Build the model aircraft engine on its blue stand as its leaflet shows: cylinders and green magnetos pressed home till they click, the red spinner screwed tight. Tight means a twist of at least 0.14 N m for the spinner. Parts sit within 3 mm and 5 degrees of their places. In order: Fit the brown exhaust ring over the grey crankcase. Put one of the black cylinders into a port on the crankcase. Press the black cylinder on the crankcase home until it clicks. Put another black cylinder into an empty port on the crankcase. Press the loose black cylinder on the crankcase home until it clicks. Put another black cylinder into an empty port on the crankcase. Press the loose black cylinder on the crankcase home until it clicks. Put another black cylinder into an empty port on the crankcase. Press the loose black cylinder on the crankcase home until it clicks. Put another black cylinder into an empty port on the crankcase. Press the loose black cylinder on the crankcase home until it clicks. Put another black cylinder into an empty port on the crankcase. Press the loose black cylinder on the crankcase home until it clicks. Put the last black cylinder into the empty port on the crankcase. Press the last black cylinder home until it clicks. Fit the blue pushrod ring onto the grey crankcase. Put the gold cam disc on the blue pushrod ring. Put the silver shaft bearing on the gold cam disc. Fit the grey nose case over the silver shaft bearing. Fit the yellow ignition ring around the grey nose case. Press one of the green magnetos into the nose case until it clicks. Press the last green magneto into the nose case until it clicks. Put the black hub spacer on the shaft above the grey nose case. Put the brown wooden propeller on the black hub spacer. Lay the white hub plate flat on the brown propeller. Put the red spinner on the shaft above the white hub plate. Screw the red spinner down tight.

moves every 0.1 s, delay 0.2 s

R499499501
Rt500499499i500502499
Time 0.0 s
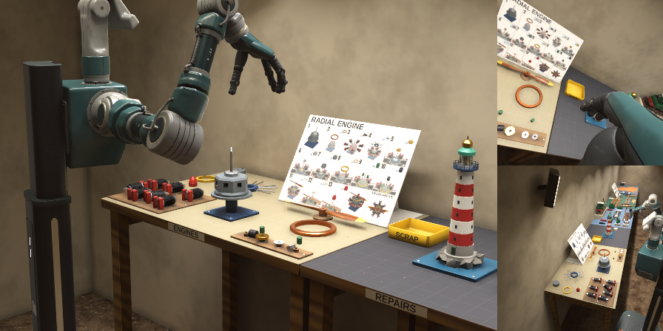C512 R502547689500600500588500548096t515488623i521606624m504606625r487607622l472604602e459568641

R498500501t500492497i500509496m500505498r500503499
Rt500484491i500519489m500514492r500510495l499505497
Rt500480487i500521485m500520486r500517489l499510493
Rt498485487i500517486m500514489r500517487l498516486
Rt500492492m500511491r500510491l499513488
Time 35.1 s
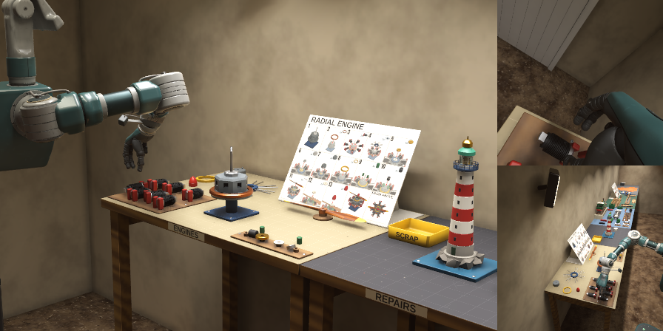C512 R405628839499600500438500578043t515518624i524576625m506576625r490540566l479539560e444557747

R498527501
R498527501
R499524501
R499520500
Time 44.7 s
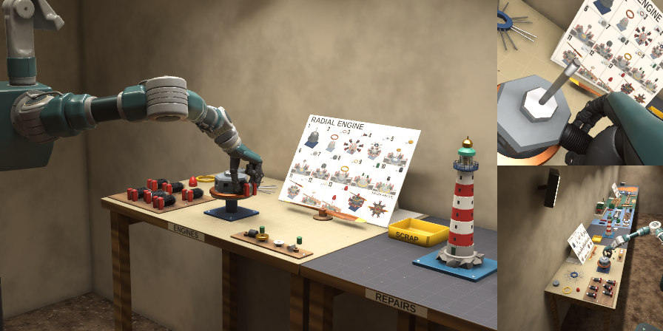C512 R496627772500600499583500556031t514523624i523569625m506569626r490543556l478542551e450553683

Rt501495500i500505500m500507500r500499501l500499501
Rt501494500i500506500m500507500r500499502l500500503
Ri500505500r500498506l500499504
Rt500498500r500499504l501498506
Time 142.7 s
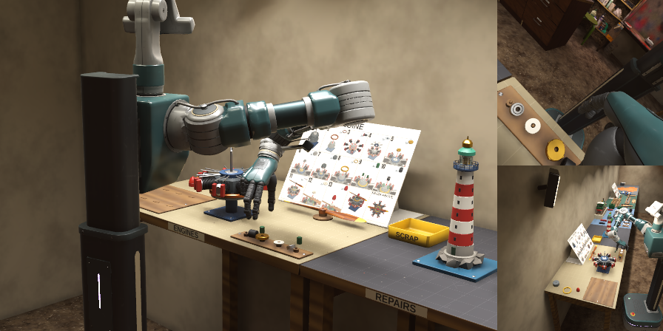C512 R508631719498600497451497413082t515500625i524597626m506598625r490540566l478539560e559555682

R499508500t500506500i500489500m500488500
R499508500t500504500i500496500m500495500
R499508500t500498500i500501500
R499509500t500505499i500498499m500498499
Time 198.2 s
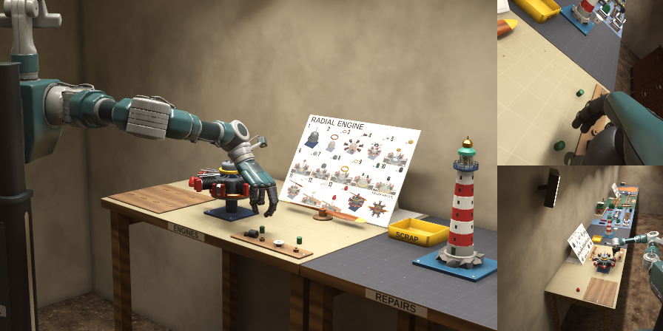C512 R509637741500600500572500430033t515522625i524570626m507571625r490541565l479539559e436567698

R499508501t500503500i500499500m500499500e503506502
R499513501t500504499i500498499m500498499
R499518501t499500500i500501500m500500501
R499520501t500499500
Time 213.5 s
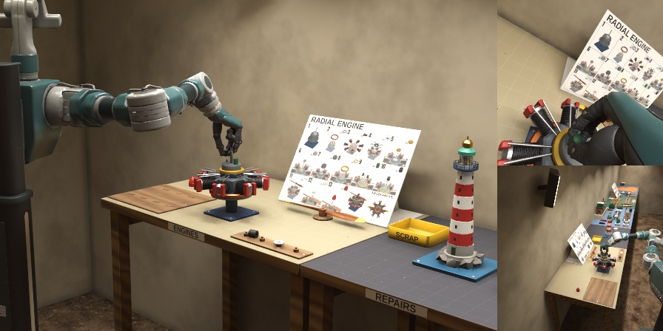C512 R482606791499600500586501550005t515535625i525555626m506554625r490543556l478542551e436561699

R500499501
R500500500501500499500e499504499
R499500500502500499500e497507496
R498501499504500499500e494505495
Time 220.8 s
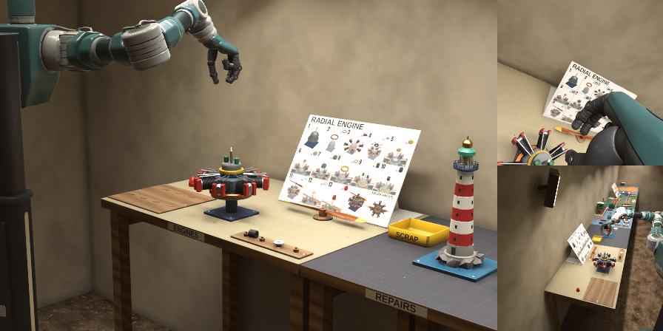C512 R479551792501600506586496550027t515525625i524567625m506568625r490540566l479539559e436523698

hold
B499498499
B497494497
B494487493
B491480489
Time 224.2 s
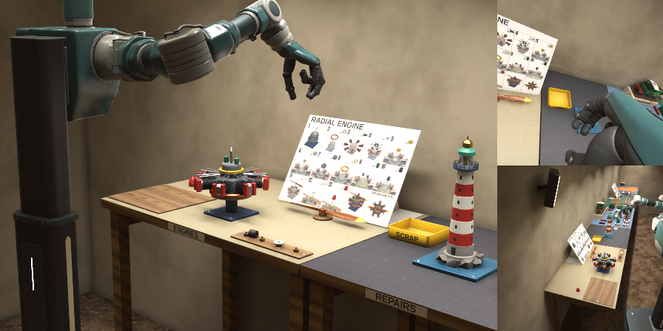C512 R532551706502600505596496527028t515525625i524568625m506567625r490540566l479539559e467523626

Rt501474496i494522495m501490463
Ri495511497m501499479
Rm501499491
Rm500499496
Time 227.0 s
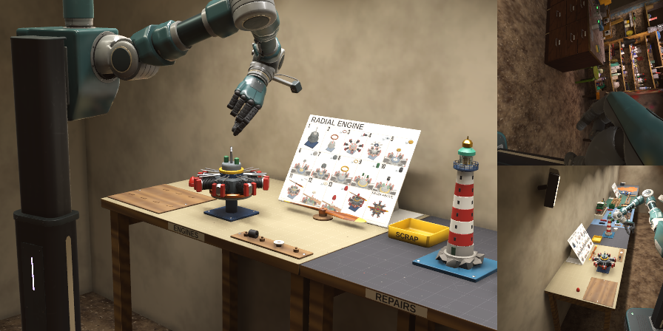C512 R491575712447585495509499400020t515522624i515571626m506543574r490540566l479539560e500497669

R529548507503524507500
R527548506503520505500
R523548504503517504500e496587487
R518553503502514503500e493581497
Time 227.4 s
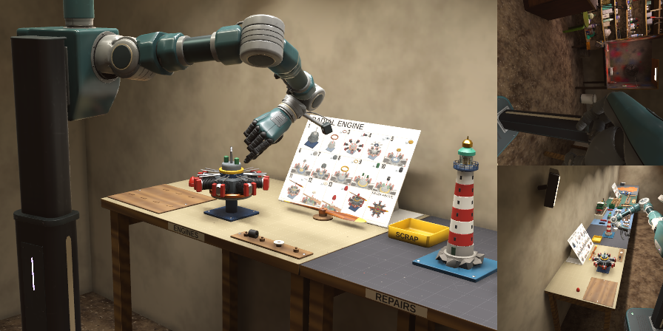C512 R503597716439576524463499407020t515522624i515571626m506543574r490540566l479539560e505518667

R514555505502511502500e495560510
R510553505502507501500e498541516
R506547503501504500500e499529517
R503535501501502499500e499522514
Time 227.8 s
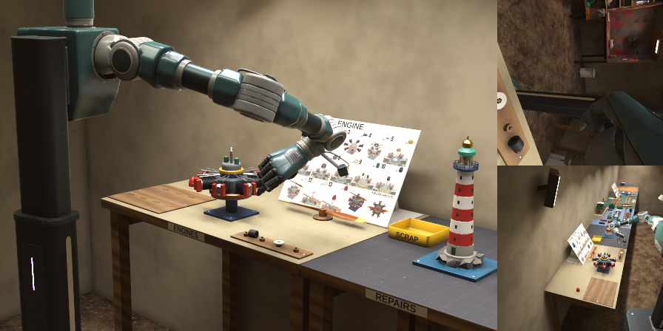C512 R511620718441571538445499416020t515522624i515571626m506543574r490540566l479539560e503549666

R500523500e498516509
R499511499
hold
hold
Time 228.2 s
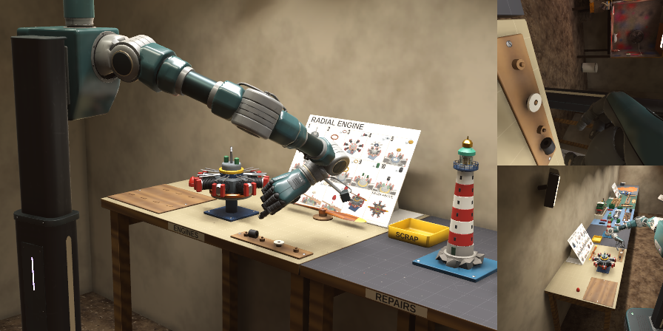C512 R512633719441570540443500418020t515522624i515571626m506543574r490540566l479539560e503559671

hold
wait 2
R498498499
hold
hold
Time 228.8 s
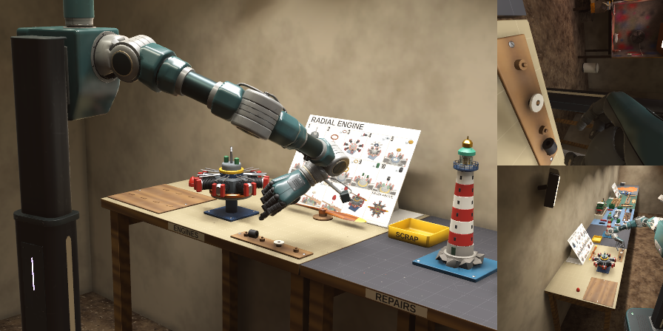C512 R512634719442571540443500418020t515522624i515571626m506543574r490540566l479539560e503560671

R498500500
R495506503
R491513505500501500500
R489518507
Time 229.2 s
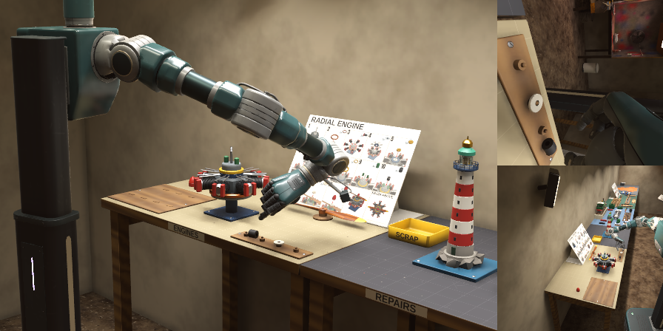C512 R512634719442571540443500418020t515522624i515571626m506543574r490540566l479539560e503559671

R488519508
R488518508
R488516507
R489514506
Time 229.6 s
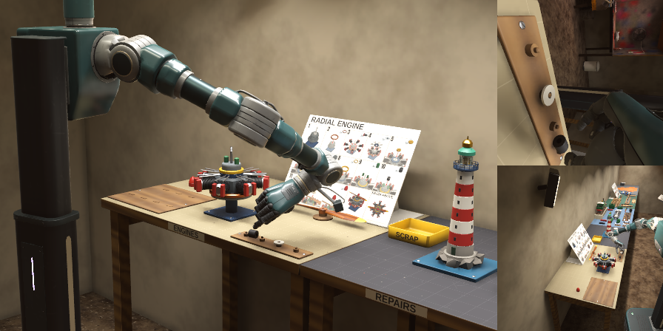C512 R508642722442570541442500418020t515522624i515571626m506543574r490540566l479539560e501564673

R491511505
R494507503
R497502501
hold
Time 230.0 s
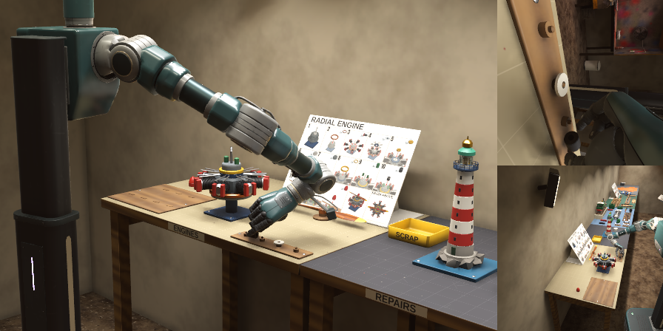C512 R504647725442570541442500418020t515522624i515571626m506543574r490540566l479539560e500569675

hold
R498500499
R498502500
R498502500
hold
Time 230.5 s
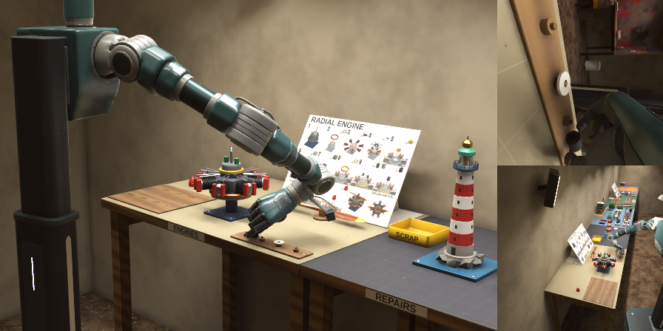C512 R504648725442571541442500418020t515522624i515571626m506543574r490540566l479539560e500569675

hold
Rt500503500i499497500
Rt500505500i499494500
Ri500494500
Rt500504500i500493500
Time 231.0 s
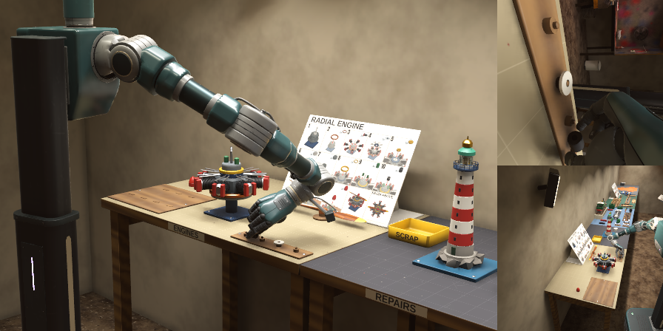C512 R504648725442571541442500418018t515524624i515570626m506543574r490540566l479539560e499570676

Rt500504500i501493500
Rt500504500i501493500
Rt500499500i500497499
Rt501504499i501494498m500500499r500500499l500500499
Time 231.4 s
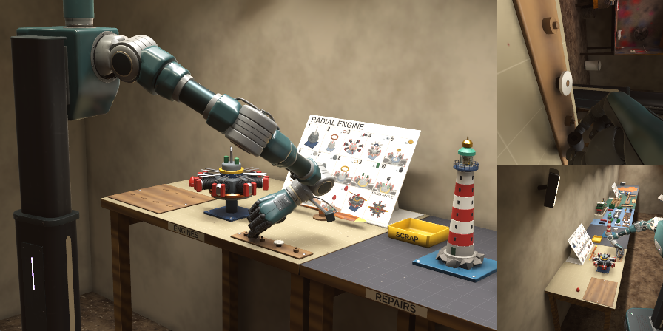C512 R504648725442571541442500418010t515528624i515562626m506543574r490540566l479539560e499570676

Rt501509498i501491497m500500497r500500497l501500497
Rt501513496i502489496
R499498500m500500497r500500497l501501497
R499493500t501513497i502489497m500500497r500500497
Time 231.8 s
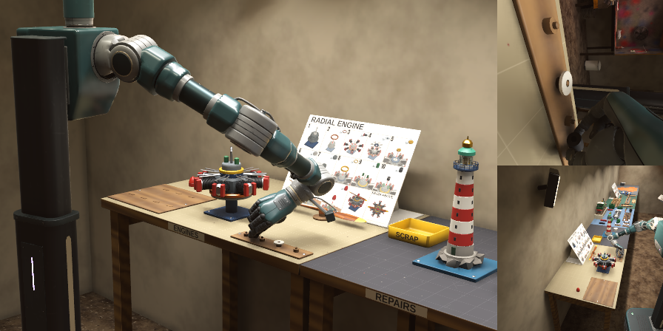C512 R504648725442571541442500418009t515528624i516560625m506543573r490540564l479539558e499570676

R499485500t501512497m500500497r500500497l500500498
R498474500499500499500m500500497r500500497l500500498
R497463502499500498500
R496453508497499495500i501488496m500500497r500501497l500501498
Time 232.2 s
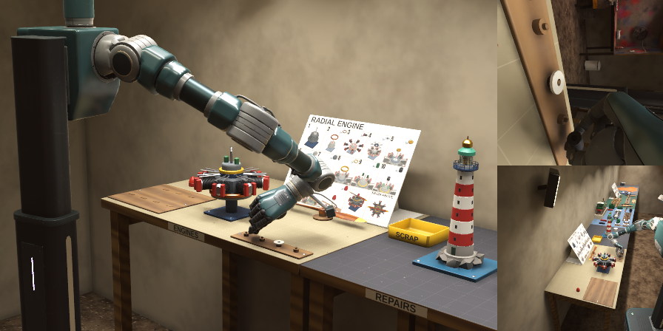C512 R504644725442571541442500418008t515529624i516561626m506544569r490540561l479540555e500568674

R494446515494499492500
R491446525490498487500m500500497l500501498
R488451533487497482500m500500497r500501498
R486460538485496479500e508507527
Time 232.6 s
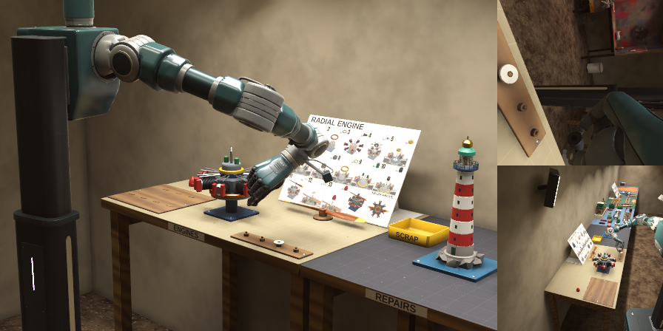C512 R503627729447577537443500418008t515529624i515561626m506544566r490541558l479541553e504555670

R485468539485497478500m500501498r499501499l500501499e510510539
R486477537487497479500e511503543
R488483532489497481500e511493544
R488485530489498482500r500501499e511482545
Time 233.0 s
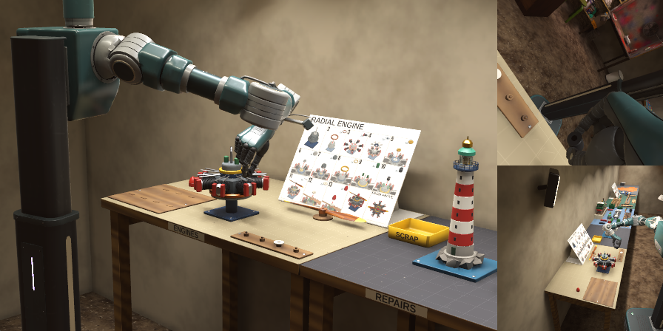C512 R498609745475596515448500415008t515529624i515561626m506544563r490542556l478542551e507556680

R487485531489498482500e510474551
R487485533489497480500e507469557
R486484537488497478500e501466565
R485483539487497476500e492462574
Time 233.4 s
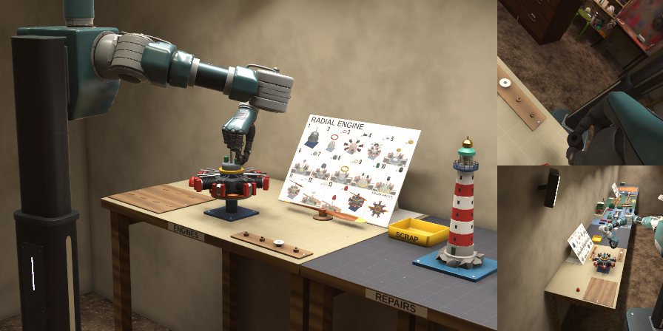C512 R494603758502600498451499413009t515529624i515561626m506545562r490542556l478542551e511550701

R485482540487497475500e482460577
R485483539487497475500
R485486537488496476500
R486490535489496477500e454467567
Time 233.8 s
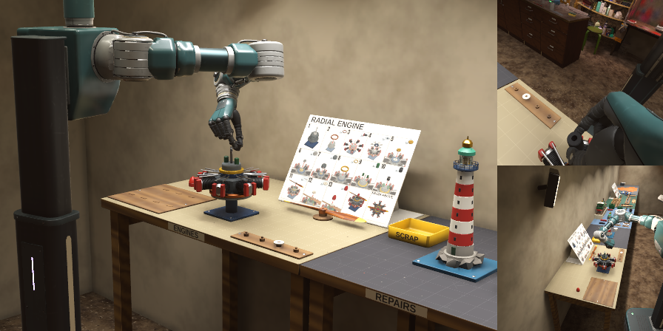C512 R489596772533593482454499411009t515529624i515561626m506545562r490543555l478542551e508534732

R489499525492498483500e459478550
R493509514496499491500e472492530
R498511504499499497500e487502514
hold
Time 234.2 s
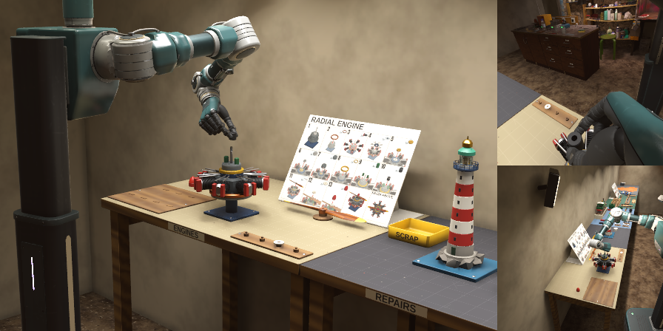C512 R485593787562573470457499410009t515529624i515561626m506545562r490543555l478542551e490521759

hold
hold
hold
hold
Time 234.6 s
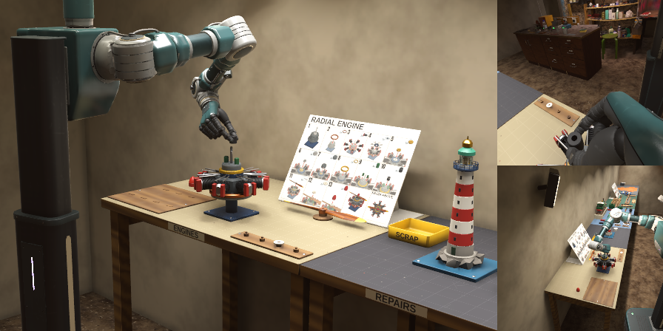C512 R485595787563572470458499409009t515529624i515561626m506545562r490543555l478542551e487521762

R498500500
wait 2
R498500499
R497501499
R496503498
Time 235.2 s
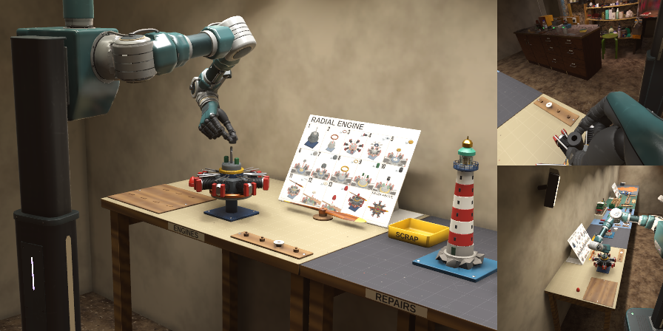C512 R485595788563572471458499409009t515529624i515561626m506545562r490543555l478542551e487521762

R495504498
R497503499
R498502500
R499502499
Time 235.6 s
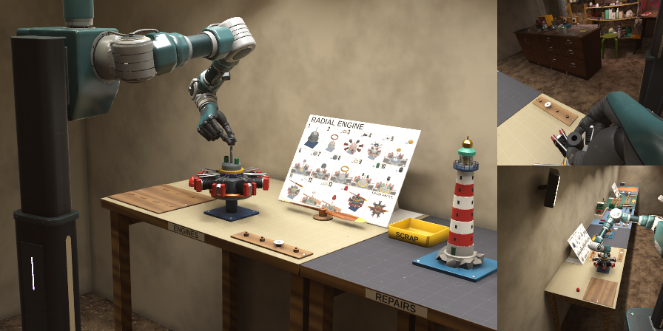C512 R484597787563572471458499409009t515529624i515561626m506545562r490543555l478542551e487522763

R499502499
R499502499
R498503500
R498503500
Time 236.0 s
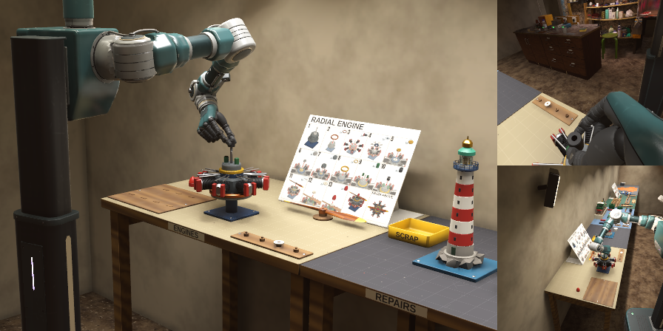C512 R484598787563572471458499409009t515529624i515561626m506545562r490543555l478542551e487523763

hold
hold
R498501499
R498506499
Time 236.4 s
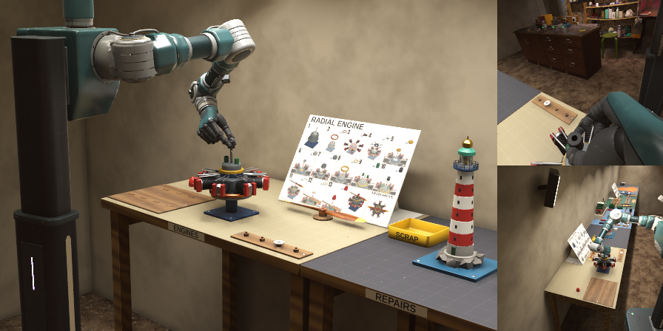C512 R484599787563572470458499409009t515529624i515561626m506545562r490543555l478542551e487524763

R499512499501500500500
R499518499501500501500
R499521500501500501500
R499519500501500501500
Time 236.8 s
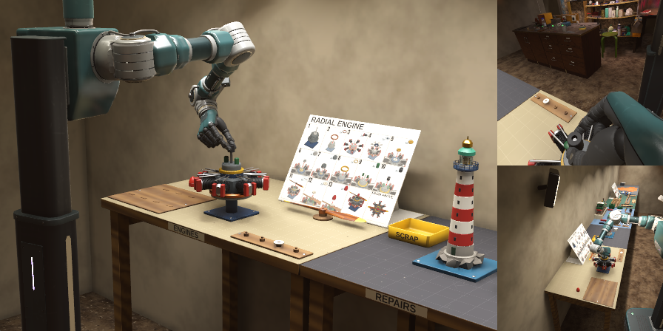C512 R484602787563572471458500409009t515529624i515561626m506545562r490543555l478542551e487525763

R498513499
R498506499
hold
hold
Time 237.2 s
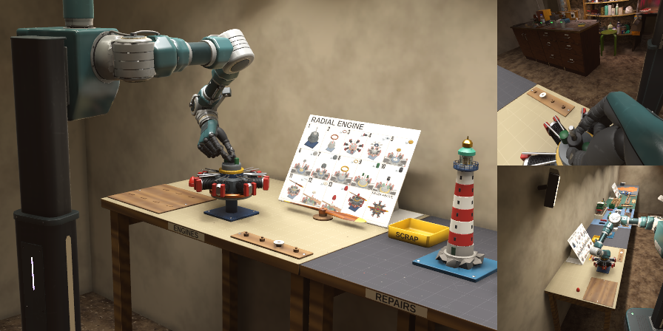C512 R484609787562573471458500409009t515529624i515561626m506545562r490543555l478542551e486530764

Rt501509498i502491497
R499498500t500503499i500497499
Rt500499500i500501500
R498496500t500499500
R498489499t500498500i500502500
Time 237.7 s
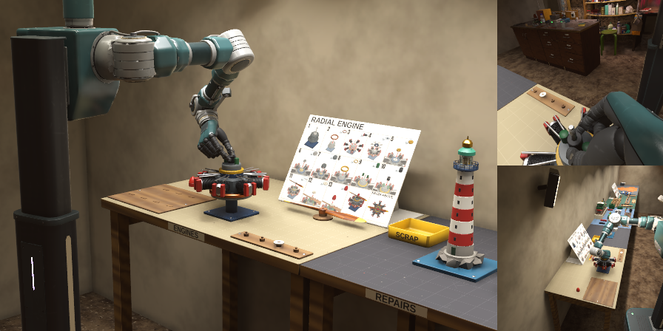C512 R484610787562573472458500409010t515528624i515561626m506545562r490543555l478542551e486530764

R499479499t500498500
R499467500t500495500i499507500m500500502r500499502l500499501
R498460500t500494500i499508500r500497503
R498463499t500497500m500500505r500499506l501498505
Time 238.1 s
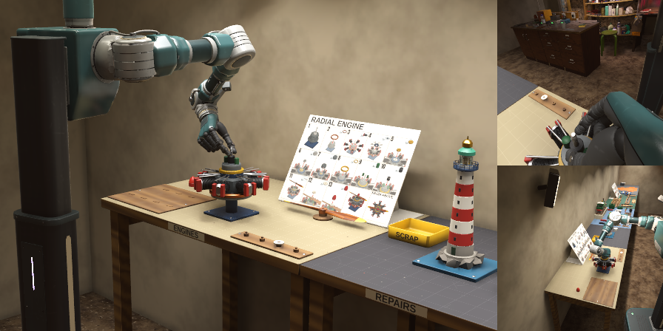C512 R484604787562574472458500409013t515526624i515564626m506545562r490542556l478542551e487527763

R499473499m500499508r500499504l501499503
R499486499m500499507l501499505
Rm500500505r500501504l500499504
Rr500500504l500499504
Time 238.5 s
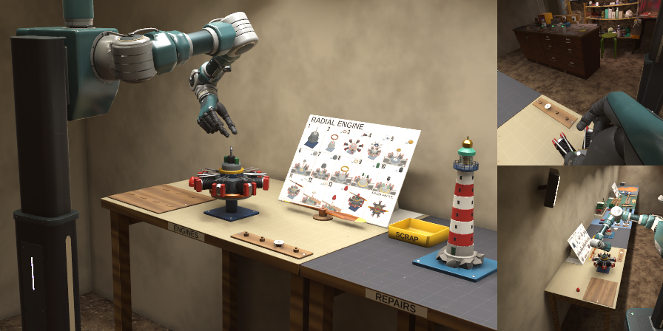C512 R484590787562574472458500409021t515522624i514572626m506544570r490540561l479540555e489518760

Rm500500502r500500503l500500502
hold
Rt500497501i501505501m499500505
Rt500486502i501516501m499503521
Rt500475501i503525500m498524542
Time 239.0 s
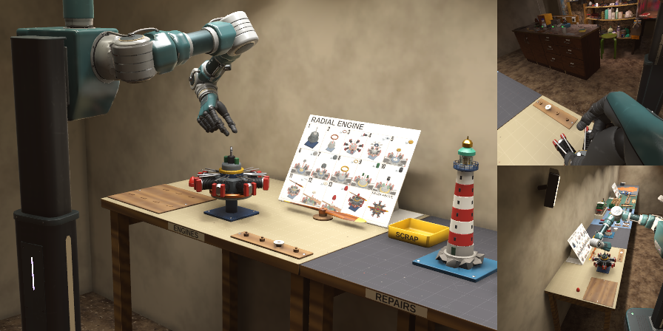C512 R484590787562573472458500409021t515522624i514572626m507543573r490540565l478539559e489518760

R499499500t500472498i506525498m498555544r500500501
Rt500480497i507517497m501553526
Ri506508498m502537507
Rm502515500
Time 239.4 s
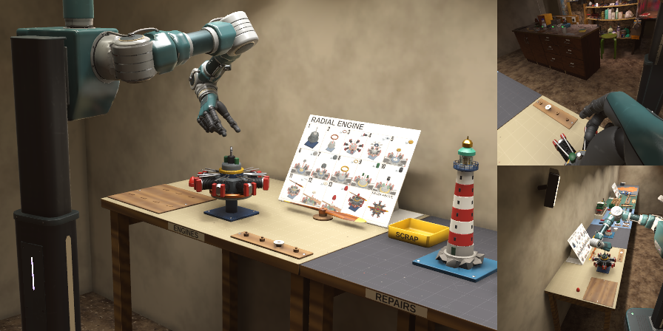C512 R484590787562573472458500409071t515498626i518598626m504568619r490540565l478539559e489518760

hold
hold
Rm500501500
R499500499502500502500t500510502i500494501m500495500
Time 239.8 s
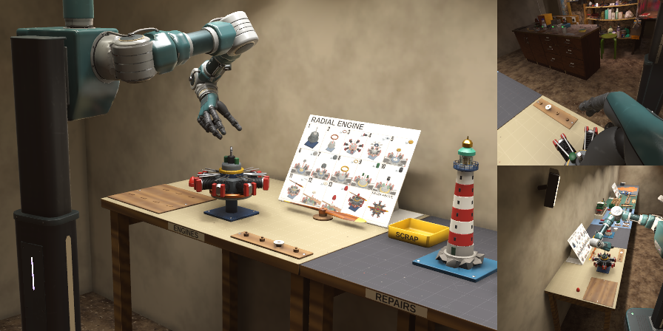C512 R484589787562573472458500409096t515488623i524606624m506606626r490540566l478539559e489518760

R499500499503500506500t500516502i500489501m500489500
R501500499506500512500t500514501i500488501m500489500
R502500498509500519500t500503500i500491500m500489500e518497478
R503500497511501524500t500502500i500496500m500495500
R504501497513501527500t500501500i500502500m500501500
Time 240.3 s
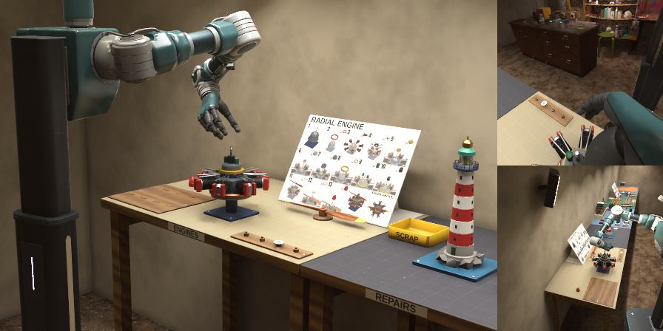C512 R484590787555580475458500409078t515502625i524594626m506596626r490540566l478539559e492517757

R504506497513500528500t500506500i500501500m500500499r500500499
R504513497513500528500t500500499i500499500m500498500r499500500
R502522498510500521500t500500499i500499500m500498500r499500500
R501533499505500510500t500505500i500497500m500496500r500500499l501500499
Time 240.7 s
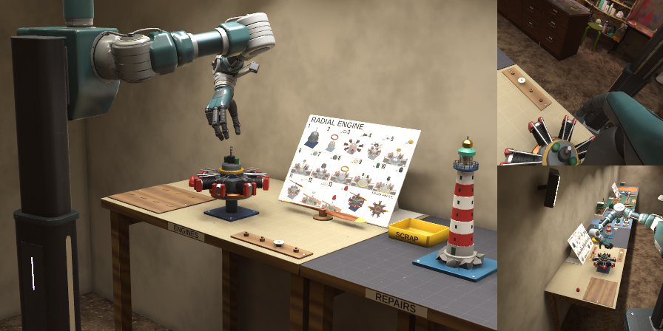C512 R485592787520598491458500409073t515504625i524592626m506592625r490540566l478539559e502519743

R498534500501500503500t500501500i500501500m500499500r501500500l501500500e499516505
R497526500t500498500i500499500
R499515499t500497500r500500501l500500501
R499506499t500498500
